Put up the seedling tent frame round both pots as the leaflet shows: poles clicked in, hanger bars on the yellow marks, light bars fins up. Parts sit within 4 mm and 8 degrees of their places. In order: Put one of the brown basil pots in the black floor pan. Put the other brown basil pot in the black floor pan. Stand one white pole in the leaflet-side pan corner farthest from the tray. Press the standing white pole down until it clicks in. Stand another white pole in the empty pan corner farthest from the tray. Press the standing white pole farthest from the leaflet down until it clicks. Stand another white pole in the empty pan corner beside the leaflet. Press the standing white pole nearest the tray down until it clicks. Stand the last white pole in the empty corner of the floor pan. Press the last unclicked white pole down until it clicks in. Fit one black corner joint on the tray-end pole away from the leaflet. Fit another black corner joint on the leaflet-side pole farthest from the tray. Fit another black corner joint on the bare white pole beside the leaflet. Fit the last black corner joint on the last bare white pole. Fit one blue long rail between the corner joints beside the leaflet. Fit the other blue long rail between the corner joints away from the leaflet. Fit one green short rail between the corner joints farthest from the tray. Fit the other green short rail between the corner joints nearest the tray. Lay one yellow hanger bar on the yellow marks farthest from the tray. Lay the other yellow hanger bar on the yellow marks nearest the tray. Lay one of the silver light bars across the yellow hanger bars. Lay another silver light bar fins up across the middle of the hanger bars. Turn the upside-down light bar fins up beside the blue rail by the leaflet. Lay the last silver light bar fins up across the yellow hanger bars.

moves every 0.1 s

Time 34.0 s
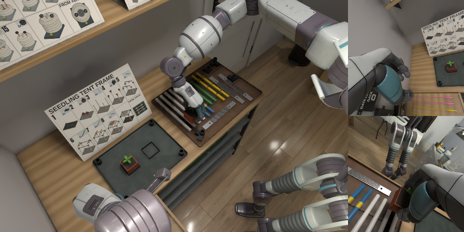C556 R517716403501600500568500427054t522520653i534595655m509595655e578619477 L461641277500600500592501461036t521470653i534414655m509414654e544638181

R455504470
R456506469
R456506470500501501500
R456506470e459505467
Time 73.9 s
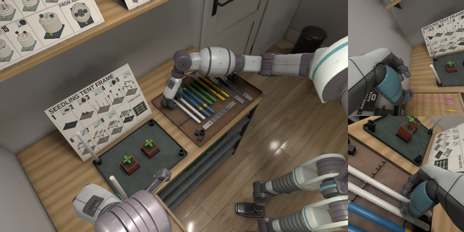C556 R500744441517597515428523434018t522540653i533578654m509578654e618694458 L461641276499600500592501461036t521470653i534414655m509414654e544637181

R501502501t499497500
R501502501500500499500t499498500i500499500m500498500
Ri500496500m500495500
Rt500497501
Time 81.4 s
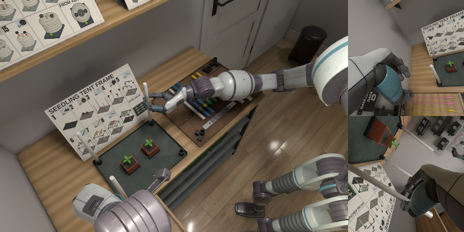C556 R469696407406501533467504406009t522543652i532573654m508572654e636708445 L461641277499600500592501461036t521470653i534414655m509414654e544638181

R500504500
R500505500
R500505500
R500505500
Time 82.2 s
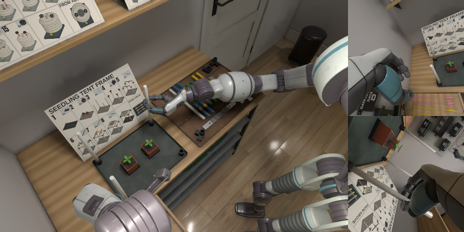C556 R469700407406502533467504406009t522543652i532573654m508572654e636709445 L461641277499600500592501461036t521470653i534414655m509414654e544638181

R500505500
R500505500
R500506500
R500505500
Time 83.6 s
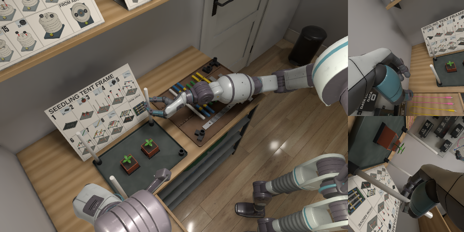C556 R469704407406502533467504406014t521540652i533574654m508574654e637709444 L461641277500600500592501461036t521470653i534414655m509414654e544638181

Rt500498500i500503500m500503500
Rt500495500i500506500m500507500
Rt500494501i501507500m501507500
Rt500496501i501504500
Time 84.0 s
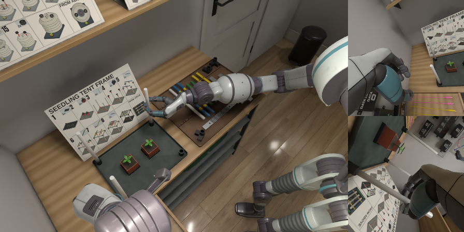C556 R469704407406502533467504406023t521536652i532580654m508580654e637709444 L461641277499600500592501461036t521470653i534414655m509414654e544638181

R500499500
R500494500
R500486500
R500473500
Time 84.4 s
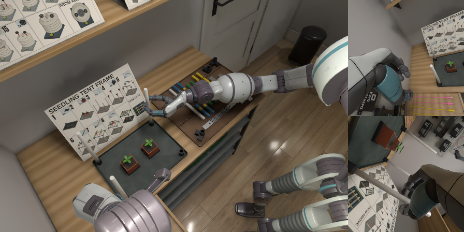C556 R469701407406502533467504406027t521534653i533581654m509582654e637709444 L461641277499600500592501461036t521470653i534414655m509414654e544638181

R500463500e493499501
R500455500e489498503
R500452501e486497504
R500454501e485497504
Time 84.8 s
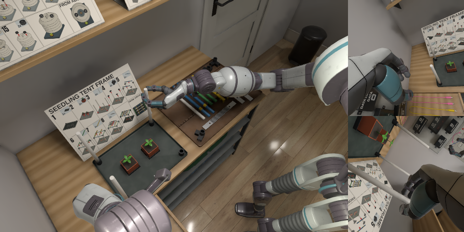C556 R469684407406502533467504406027t521534653i533581654m509582654e633708445 L461642277500600500592501461036t521470653i534414655m509414654e544638181

R500460502e487495506
R503476510e498490512
R506493517e509486516
R505505515e512489513
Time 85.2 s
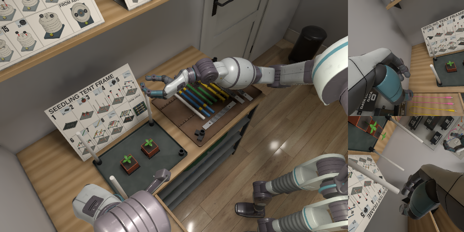C556 R470673411406502533467504406027t521534653i533581654m509582654e631704450 L461642276500600500592501461036t521470653i534414655m509414654e544638181

R503510508e509495505
R501513502e506500500
R500513500e505502498
R500514500i501501501e504502498
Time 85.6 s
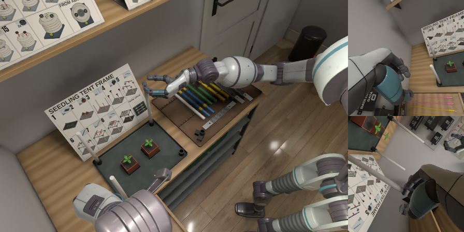C556 R471676413406501533467503406026t521534653i532580654m509582654e634703451 L461641276499600500592501461036t521470653i534414655m509414654e544637181

R499515500e503502498
R498515501e502501499
Ri503503501e502501500
Ri504502501
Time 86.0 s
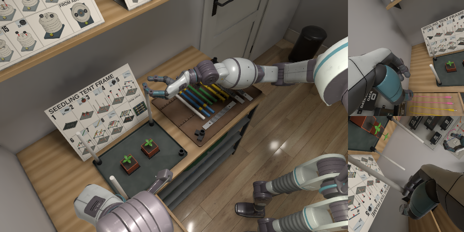C556 R471676413406500533467502406026t521534653i531580655m509582654e635703451 L461641276499600500592501461036t521470653i534414655m509414654e544638181

Ri505502500
R499512501
R498507501i506502500
R499501500t500501500i504500500m500499500
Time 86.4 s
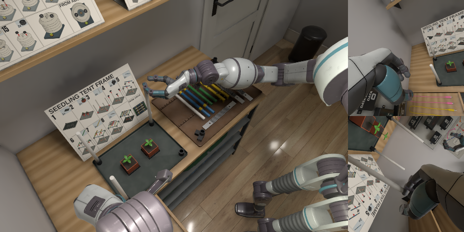C556 R471676413406500533467501406027t521534653i532581654m509582654e634704450 L461642276500600500592501461036t521470653i534414655m509414654e544638181

R502493497i502501500m501500500e498500500
R506488497501501497500t501510498i500497499m500496499e499500499
R509490509498503494500t502522493i498490497m500490496
R509498524495504491500t504534487i497484495m499484493
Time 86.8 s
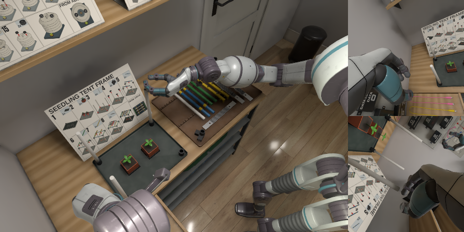C556 R473673414407505535465502406014t522543651i533577653m509578653e634704450 L461641277499600500592501461036t521470653i534414655m509414654e544637181

R506507529493505487500t503528488i498485495m499486494e501493508
R503510528492506485500t498484506i501506503m500506504e495495506
R501513526492507484500e492497503
R502514524492507484500e492496503
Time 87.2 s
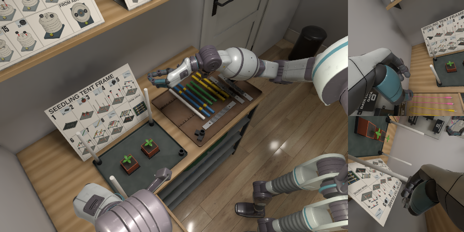C556 R476677426413528541458500409007t522547651i533575654m509575653e633702453 L461641277499600500592501461036t521470653i534414655m509414654e544638181

R505515522492507484500i501503501e493495505
R508517521491507484500e494494507
R509517520491507484500e495493507
R510517519492507484500e495492508
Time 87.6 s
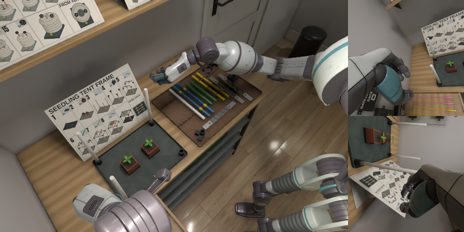C556 R479685435426551543449499414019t521538653i534578655m509578655e631699455 L461641277499600500592501461036t521470653i534414655m509414654e544638181

R511518517492507484500e495492508
R512522515492507484500e496492508
R512520514492507484500e496492507
R514520513492506484500
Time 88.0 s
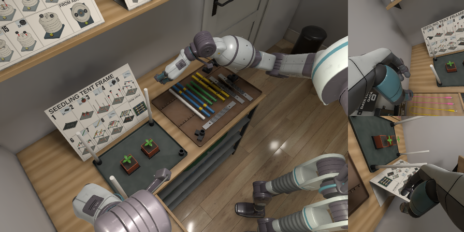C556 R484692441442569543442501419019t521538653i534578655m509578655e630696459 L461641277499600500592501461036t521470653i534414655m509414654e544637181

R515522511492506484500
R515523509492506483500
R514522508492507483500
R514522507492507484500
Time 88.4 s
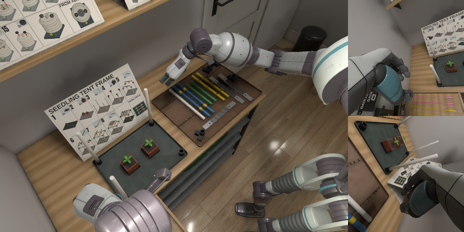C556 R492703445466586537435507425019t521538653i534578655m509578655e628693461 L461641277499600500592501461036t521470653i534414655m509414654e544637181

R515525505491507484500
R515525504492506484500
R514525504492506484500
R513525503492506484500
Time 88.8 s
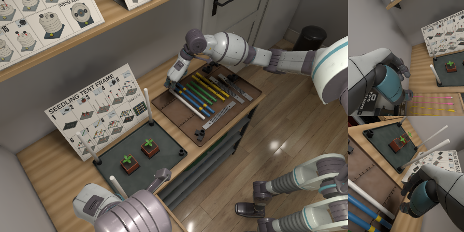C556 R500714447490595528430514430019t521538653i534578655m509578655e626692461 L461641277499600500592501461036t521470653i534414655m509414654e544637181

R512529502492507484500
R511532501492506484500
R508536501494505488500
R506537500496503492500
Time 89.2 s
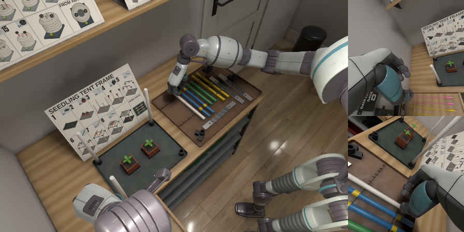C556 R505727447513598517428521434019t521538653i534578655m509578655e623693460 L461641277499600500592501461036t521470653i534414655m509414654e544637181

R504531500498502496500
R501520500
R500509500
hold
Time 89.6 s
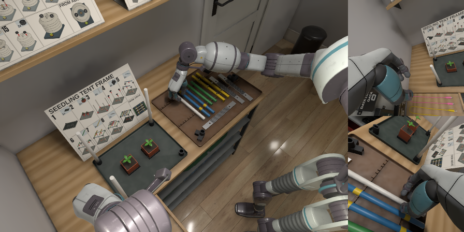C556 R506737447517597515428523435019t521538653i534578655m509578655e623696458 L461641277499600500592501461036t521470653i534414655m509414654e544637181

hold
R500504500
R501508500500500499500
R501514500
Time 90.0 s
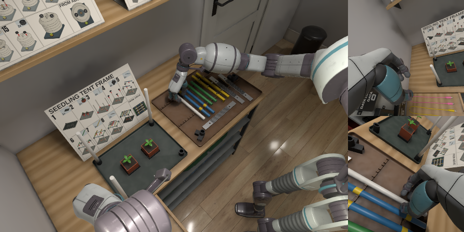C556 R506738447517597515428523435019t521538653i534578655m509578655e623696458 L461641277499600500592501461036t521470653i534414655m509414654e544637181

R500516501
R500515500
R500510500
Rt500498500
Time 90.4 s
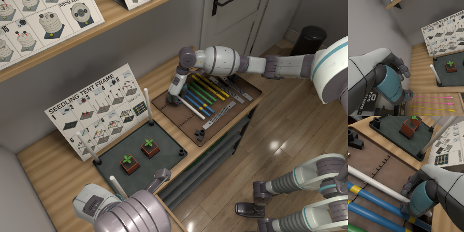C556 R506744447518597515428523435017t521540653i534578655m509578655e624697456 L461641276499600500592501461036t521470653i534414655m509414654e544637181

R501502501
Rt500498500i500498500m500498500
R501502501i500495500m500495500
Ri500495500m500495500
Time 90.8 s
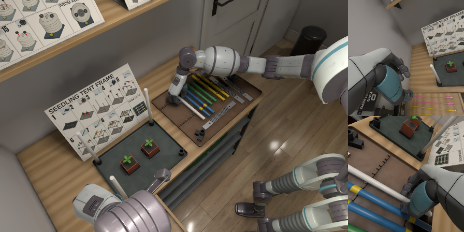C556 R506744447518597515428523435014t521540652i534575655m509575655e624697456 L461641276499600500592501461036t521470653i534414655m509414654e544638181

Ri500495500m500495500
Rt501503500i499497499m500497499
Rt502518495i498491497m500491496
Rt504531488i497485494m499486492
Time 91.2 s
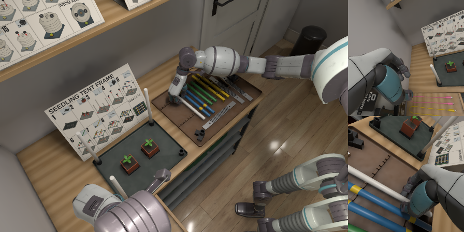C556 R506744447518597515428523435011t521541653i533572655m509573654e624697456 L461641276500600500592501461036t521470653i534414655m509414654e544638181

Rt505535485i497483493m499484491
Rt505535485i497481492m498482491
hold
hold
hold
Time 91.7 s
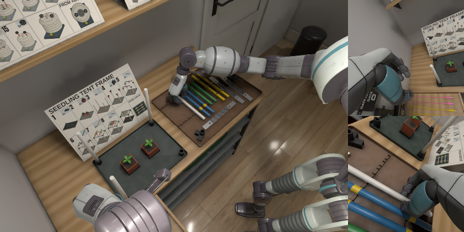C556 R507744447518597515428523435009t521543652i534572654m508572654e624697456 L461641277499600500592501461036t521470653i534414655m509414654e544638181

R500494501
R500487501
R499479501
R498474499500499501500
